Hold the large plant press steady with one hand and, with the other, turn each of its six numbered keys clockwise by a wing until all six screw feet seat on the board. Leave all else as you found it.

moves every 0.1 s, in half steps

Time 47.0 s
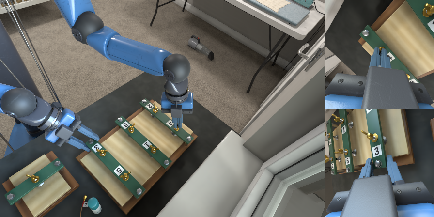C552 R465653322572569489442550436033e345609348 L533645340521597486404523514004e454596393

L500500500506526494500
L498500501506526494500
L498500501507528496500
L498500501508536495500
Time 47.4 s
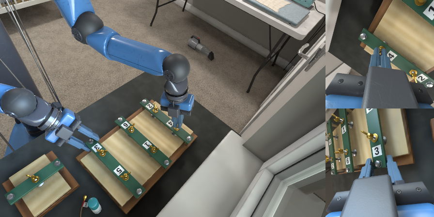C552 R465653322572569489442550436033e345609348 L533645340521597485410525536004e454596393

L498500501510542493500
L500500500508530495500
R500500500500500500500 L500500500497488502500
hold
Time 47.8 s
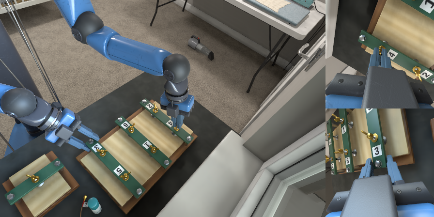C552 R465653322572569489442550436033e345609348 L533645340521597486412525540005e454596393

hold
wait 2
L500500500500504500509
hold
hold
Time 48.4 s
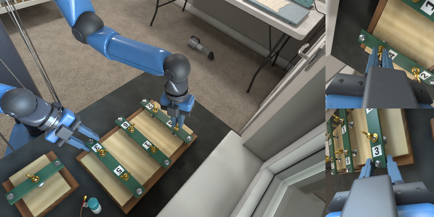C552 R465653322572569489442550436033e345609348 L533645340521597486412525540014e454596393

hold
L499490498499498498510
L494470494496484501500
L483458482490462507500
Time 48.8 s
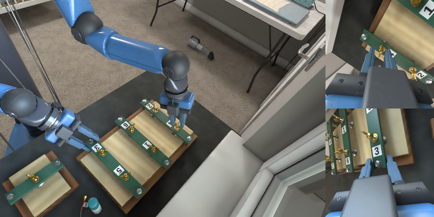C552 R465653322572569489442551436033e345609348 L532641339522596485409525531024e454596393

L464464459483430514500
L447478441479408519500
L441490436477404520500
L440496434477404520500
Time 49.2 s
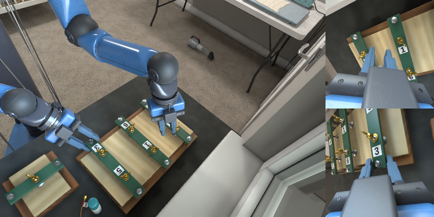C552 R465653322572568489442551436033e345609348 L521637327520597483408513464024e451596388

L440500434478404521500
L440500434478404521500
L440500434478404521500
L440500434479402523500
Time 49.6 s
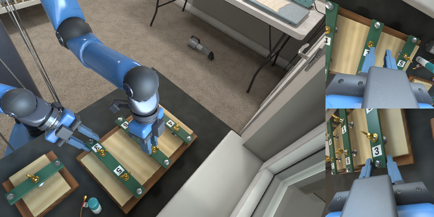C552 R465653322572568489442551436033e345609348 L509637314518597481447493415024e447596383

L439502432479402523500
L439504432480402525500
L446514440482408524500
L455522450483418521500
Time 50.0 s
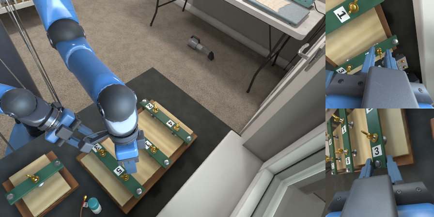C552 R465653322572568489442551436033e345609348 L495639298515597479527476407024e443594377

L471532471490446514500
L491534489494474506500
L499522498497490502500
L499508503
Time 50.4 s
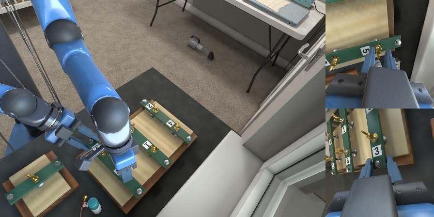C552 R465653322572568489443551436033e345609348 L493645295514597478545474415024e442594376

hold
hold
L502500499504522495476
L503500498508548490500
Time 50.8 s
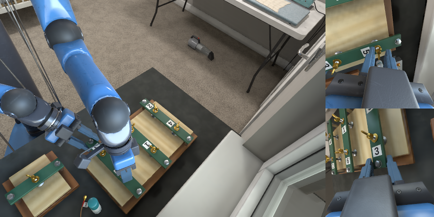C552 R465653322572568489443551436033e345609348 L493645295514597478534475409024e442594376

L502498499511578483500
L500500500515602478500
L500500500517610475500
L498498497514614474500
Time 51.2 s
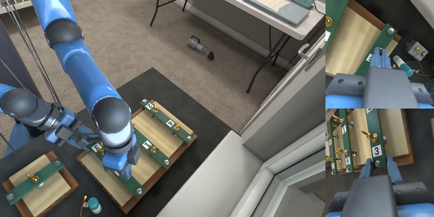C552 R465653323572568489443551436033e345609348 L493645295514597479459486410004e442594375

L499502498515614476500
L500502500517614475500
L500502500516614473500
L500502500514614474500
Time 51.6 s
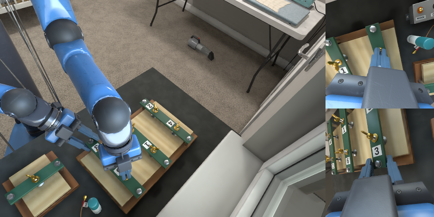C552 R465653323572568489443551436033e345609348 L493645295514597478404507474003e442594375

L500502500517614475500
L500502500519614474500
L500502500517614472500
L503500501516614473526
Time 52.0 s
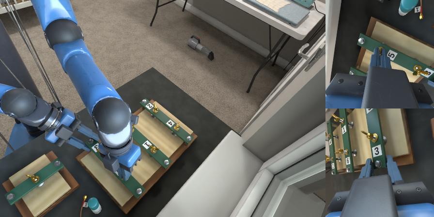C552 R465653323572568489443551436033e345609348 L493645295513597478421523557004e442594375

L503500501516614473500
L503500501514606474534
L502500499508566483500
L502500499503524493500
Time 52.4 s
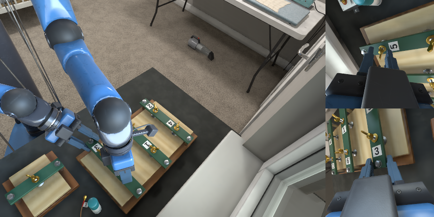C552 R465653323572568489443551436033e345609348 L493645295513597478473525593036e442594375

hold
L500498500498492501500
L498498501493450512500
L498500501487408520500
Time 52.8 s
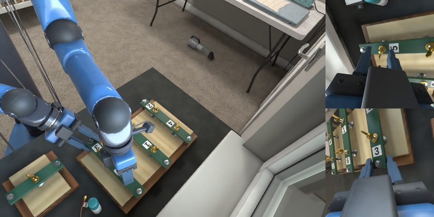C552 R465653323572568489443551436033e345609348 L493645295513597478449526582039e442594375

L500500500485390524500
L500500500486388526500
L500500500484386527500
L500500500483386525500
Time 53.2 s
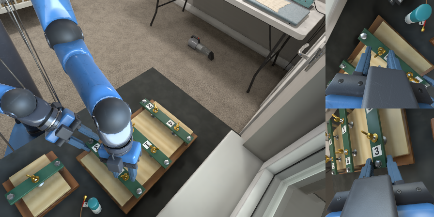C552 R465653323572568489443551436033e345609348 L493645295513597478402516511039e442594375

L500498500485386524500
L500498500485386524500
L500500500483386525500
L500500500483386525462
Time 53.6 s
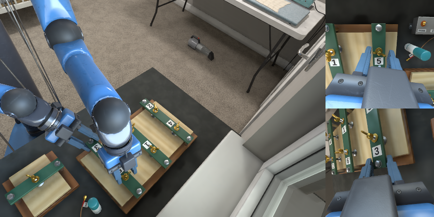C552 R465653323572568489443551436033e345609348 L493645295514597478428495431039e442594375

L500500500483386525500
L500500500483390525500
L498500501487402523500
L497498499489422519500
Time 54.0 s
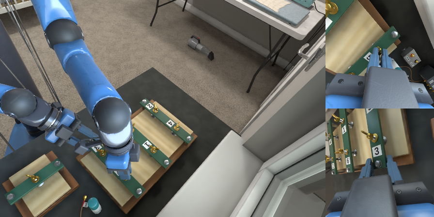C552 R465653323572568489443551436033e345609348 L493645296514597479491480402009e442594375

L499498498496480505500
L499500498505542490500
L499500498511582481500
L499500498513600477500
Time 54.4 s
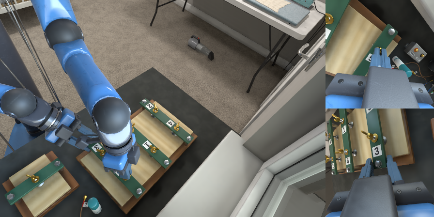C552 R465653323572568489443551436033e345609348 L493645295514597479464485408004e442594375

L499502498513608477500
L499502498513610477500
L500504500515610476500
L500502500515610476500
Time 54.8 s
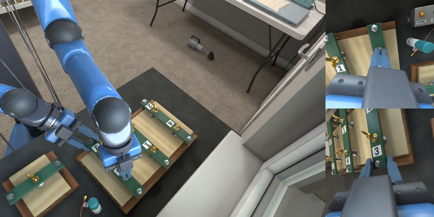C552 R465653323572568489443551436033e345609348 L493645295513597478407505465003e442594375

L500502500515610476500
L500502500517608475500
L500502500516608473500
L500502500514608474500
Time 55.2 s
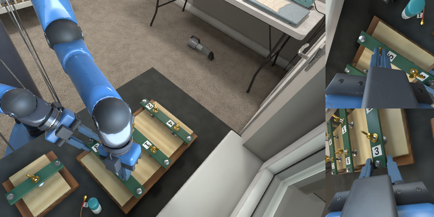C552 R465653323572568489443551436033e345609348 L493645295513597478414522546004e442594375

L503500501513598477500
L503500501513586480500
L503500501510568482500
L502500499507552486500
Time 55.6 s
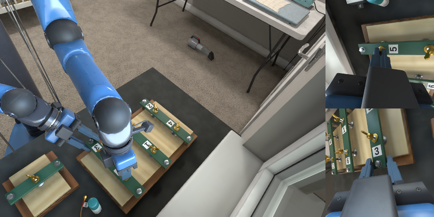C552 R465653323572568489443551436033e345609348 L493645295513597479458525587005e442594375

L502500499503530491500
hold
R500500500500500500500 L500500500501496502500
hold
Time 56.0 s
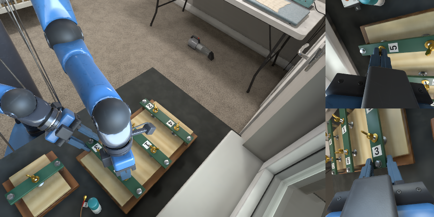C552 R465653323572568489443551436033e345609348 L493645295513597480461524589006e442593375

hold
hold
L500500500499504498500
L500500500499504498510
L500500500499504498509
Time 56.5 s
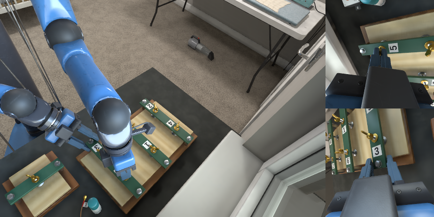C552 R465653323572568490443551436033e345609348 L493645295513597479461524589005e442593375

hold
hold
hold
hold
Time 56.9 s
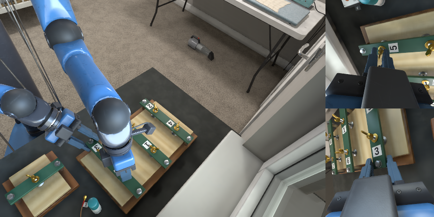C552 R465653323572568490443551436033e345609348 L493645295513597479462525589014e442594375

L501492502499494503510
L501472504497476507500
L500460512495452510500
L501466528491420515500
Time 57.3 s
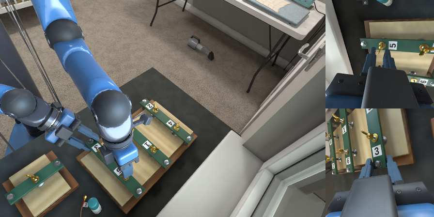C552 R465653323572568490443551436033e345609348 L493640297513597479445524580020e442594375

L502480539487398520500
L501492545487390523500
L501496545488388525500
L501500545489388524500
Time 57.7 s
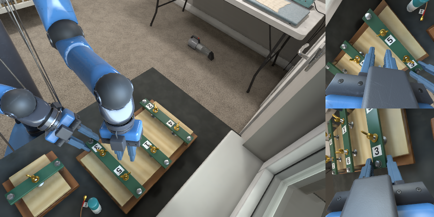C552 R465653323573568490443551436033e345609348 L493637307513597481401513501024e441598381

L502502547488388522500
L502500547487390520500
L502500547487388520500
L502500547490388521500
